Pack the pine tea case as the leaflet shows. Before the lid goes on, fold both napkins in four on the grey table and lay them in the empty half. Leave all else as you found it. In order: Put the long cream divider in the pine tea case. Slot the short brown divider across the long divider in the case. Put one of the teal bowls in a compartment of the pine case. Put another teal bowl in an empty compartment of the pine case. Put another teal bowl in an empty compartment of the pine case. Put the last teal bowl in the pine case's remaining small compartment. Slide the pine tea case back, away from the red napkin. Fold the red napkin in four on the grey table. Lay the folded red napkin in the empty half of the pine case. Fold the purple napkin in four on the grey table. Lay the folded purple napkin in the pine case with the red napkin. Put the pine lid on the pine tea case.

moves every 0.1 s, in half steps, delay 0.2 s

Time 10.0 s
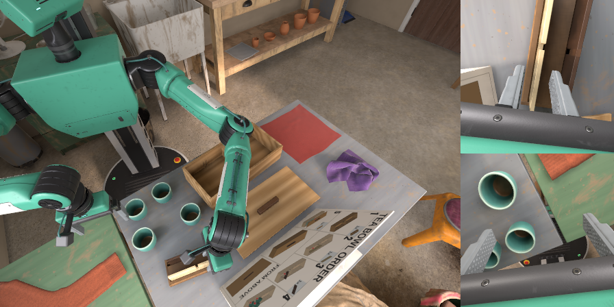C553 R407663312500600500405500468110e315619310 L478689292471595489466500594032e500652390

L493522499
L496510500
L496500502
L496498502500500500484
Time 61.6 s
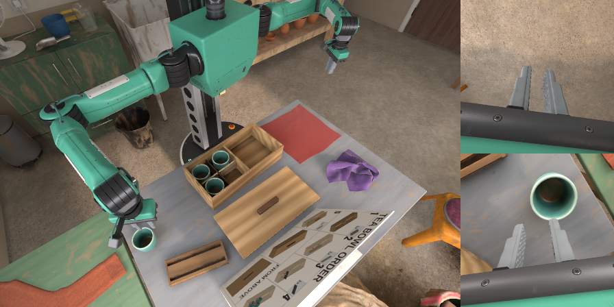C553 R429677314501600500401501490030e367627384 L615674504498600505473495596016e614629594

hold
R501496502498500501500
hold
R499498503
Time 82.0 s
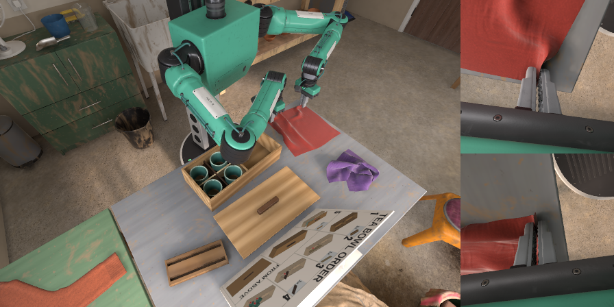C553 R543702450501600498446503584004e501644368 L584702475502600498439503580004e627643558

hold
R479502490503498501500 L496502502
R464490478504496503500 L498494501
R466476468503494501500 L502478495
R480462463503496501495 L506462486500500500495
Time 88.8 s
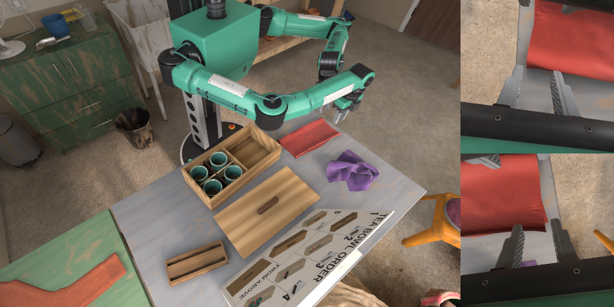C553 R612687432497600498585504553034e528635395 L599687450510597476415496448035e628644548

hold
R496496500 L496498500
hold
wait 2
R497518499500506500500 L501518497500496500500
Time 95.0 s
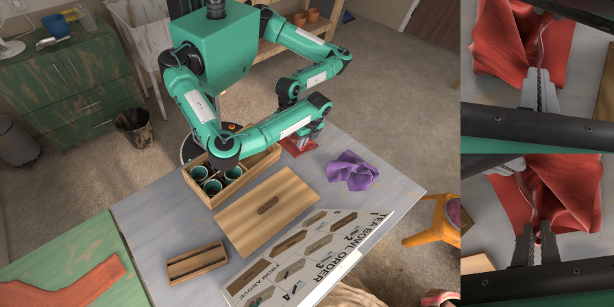C553 R568696405493600497589508545009e490642361 L556695421512597477419497442002e616654496

hold
L498500501
hold
hold
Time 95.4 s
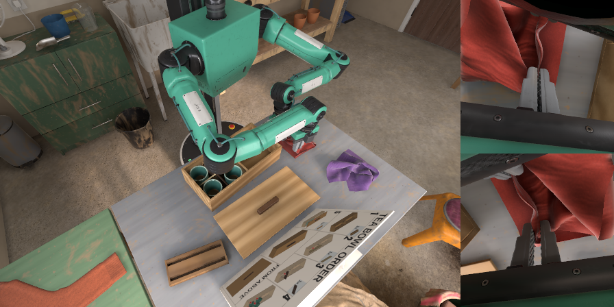C553 R564700404493600497589508545009e487644360 L552699419512597477419497442002e614656493

R498498501
R498498501500500500519 L499498503500500500526
hold
hold
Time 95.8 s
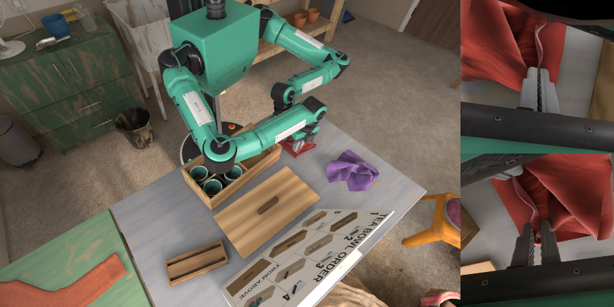C553 R564700404493600497589508545009e487644360 L552699419512597477419497442002e614656493

hold
R497496499 L497498499498500501500
R485490492494500510500 L485492492494500510500e504502507
R471486486487500520500 L472488485487500520500
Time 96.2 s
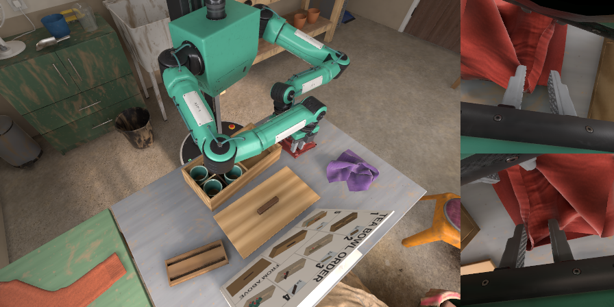C553 R564700404493600497589508545028e487644360 L552699419512597477419497442028e614656493

R468496485484500526500e524476508 L467498483484500526500
R471506486484500526500e527466509 L472506485484500526500
R481484489491500518500e520440504 L482482491490500516500
R493452499496500506503e512430501 L494446501
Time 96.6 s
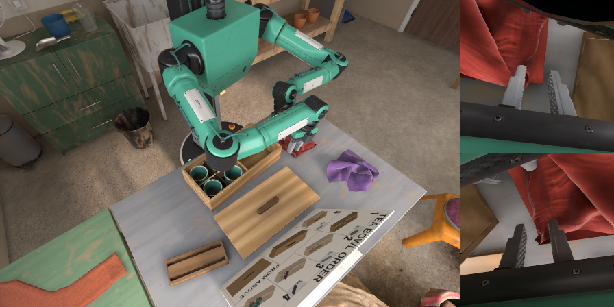C553 R559699401479597488587524544028e489640360 L547699416499595469420480443028e614659495

R510436520501498497500e517428507 L509434527501508497500e503480496
R526440543504496494505e531440518 L527440554503516492503e530458534
R546460566505494493500e547470528 L544462581505522488500e545454565
R558480581506492490504e558496536 L557474592506524486500
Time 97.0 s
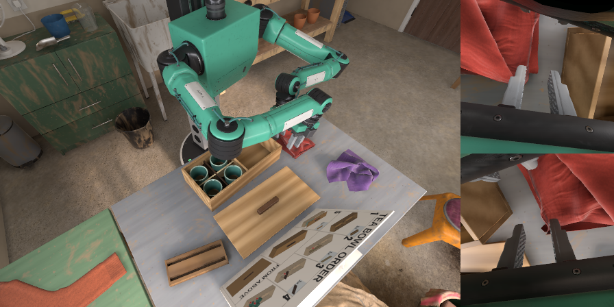C553 R559690402476596486585528544034e493627361 L547689418495594467419477446029e615659497

R561492588508492489500e563508542 L559488600508526485500
R563492587509492487500 L559486600508526485503
R553492574508492489500 L558488599505526484500
R541494560507494492500 L557486597505526484500
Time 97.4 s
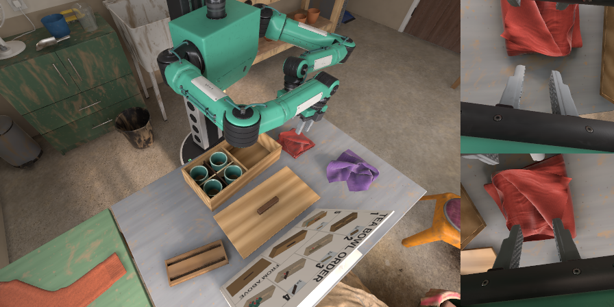C553 R571685419483598490585520550038e504623369 L558684438499596471409487461034e624650513

R521496534 L552486586505524484500
R506498513501500497503 L541490569505520487500
R497498499 L522494540
L505498515501504497500
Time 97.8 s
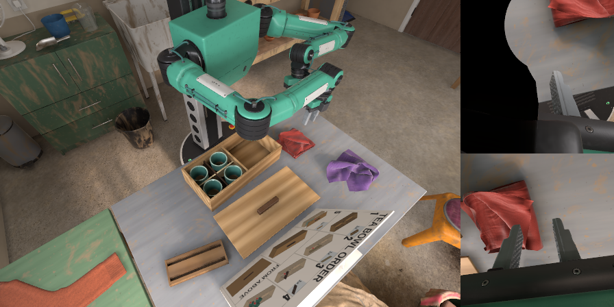C553 R579685430488599493583514553038e512624376 L569682457504596474403498477034e628644535

L498498501
hold
hold
hold
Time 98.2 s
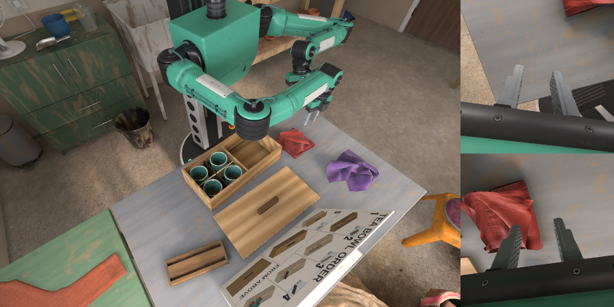C553 R578685429488599493584514553041e512624375 L571681460505596474402500481034e629643543

R488518504500480500500
R479540508498462501500
R476554510498452501500
R476552510498452501500
R483542506498468501500
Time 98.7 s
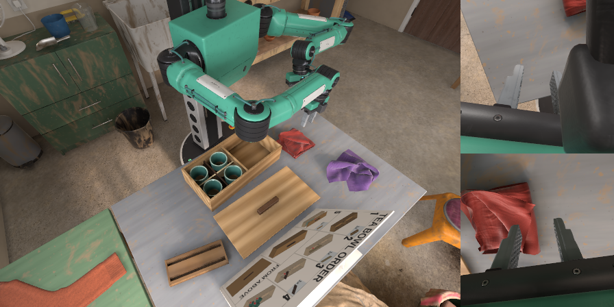C553 R577689430489599491576514564041e512626375 L571681460505597474402500481034e629643542

R491532504498486501500
R496526502500496500500
R498524501500500500491
R501516502
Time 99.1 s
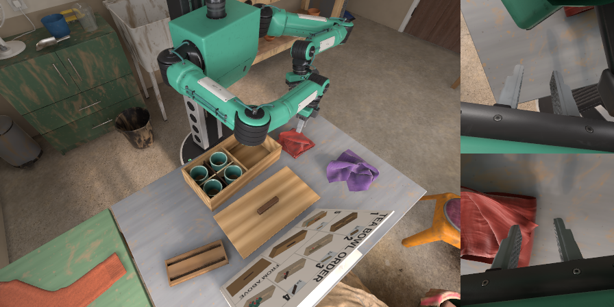C553 R574698431491599487559516580041e512630375 L571681460505597474402500481034e629643542

R503506505500500500490
R503502505
R503500505500500500491
R504502507
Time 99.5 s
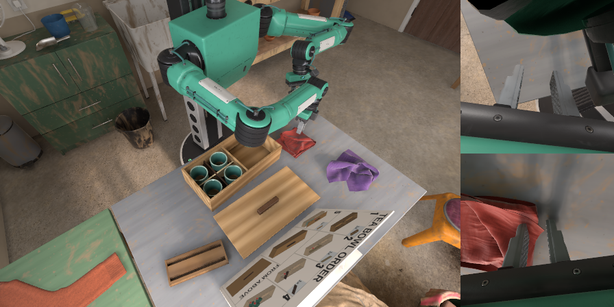C553 R574702432491599487558516580022e513632376 L571681460505597474402500481034e629643542

R504500507502500499493
R501502506501500497494
R501506506
hold
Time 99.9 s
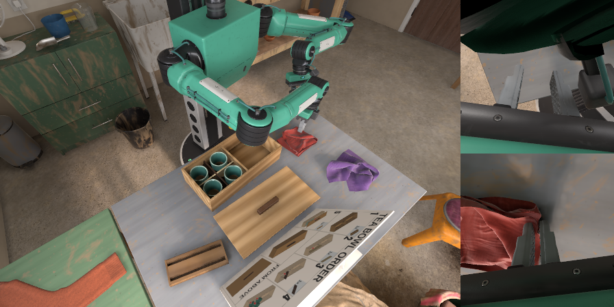C553 R575702433490599487558516580006e514632377 L571681460505597474402500481034e629643542

hold
hold
hold
R497492499
R496480497502500499500
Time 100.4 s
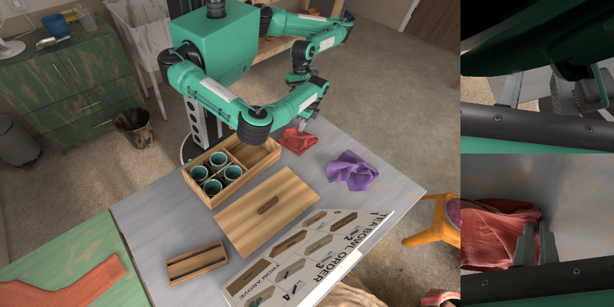C553 R575702434491599487558516580006e514632377 L571681460505597474402500481034e629643542

R496472491507498496500
R494468487513496491495
R492468484516494488500
R490470485518492487500
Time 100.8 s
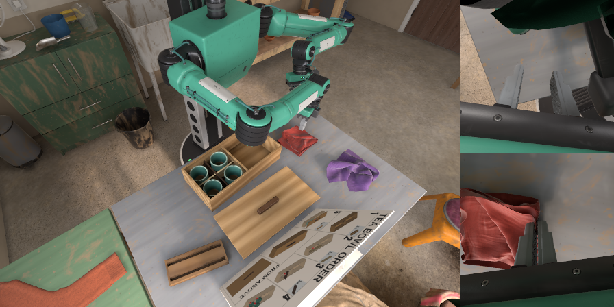C553 R575698433493599490558512581003e513631376 L571681460505597474402500480034e629643542

R493482490512494492500
hold
hold
hold
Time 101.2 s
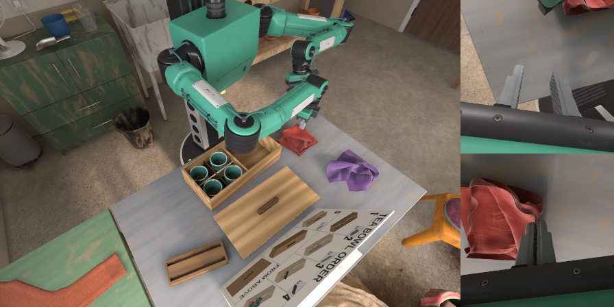C553 R574694430500600500555500584002e505631369 L571681460506597474402500481034e629643542

R497498499
hold
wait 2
R498508501
R498516501
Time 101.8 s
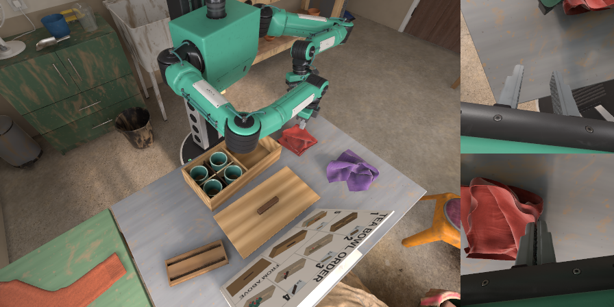C553 R574694430500600500555500584002e505631369 L571681460505597474402500481034e629643542

R497520499
R497518499502500499510
R496510497502500499507
R496502496
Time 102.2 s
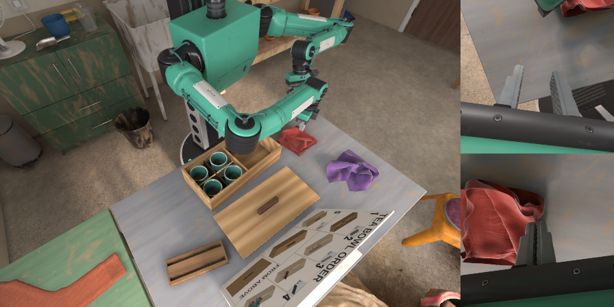C553 R574697430500600500555500584003e505632369 L571681460505597474402500481034e629643542

R495496494499500498503
R494496496
hold
R497498499
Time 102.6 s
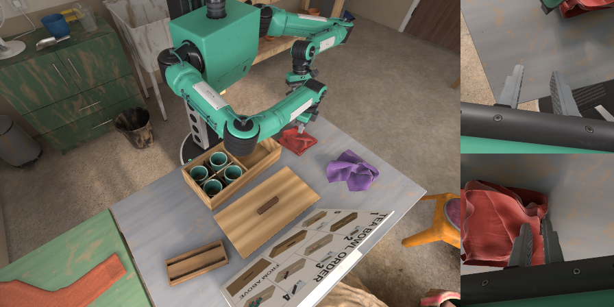C553 R574698429500600500555500584014e504633369 L571681460505597474402500481034e629643542

hold
R497498499
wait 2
R498494501
R498490501500500500486
R500490504
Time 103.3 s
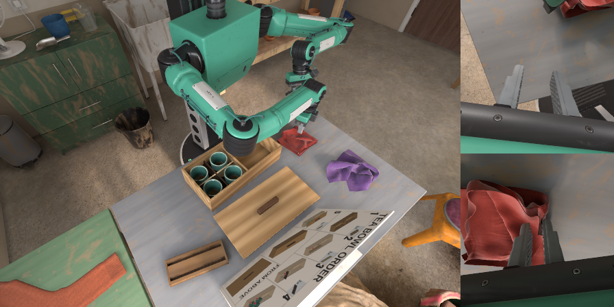C553 R573698429500600500555500584014e503633368 L571681460505597474402500481034e629643542

R501494506
R501498506
R500496500
R495484489500496500500
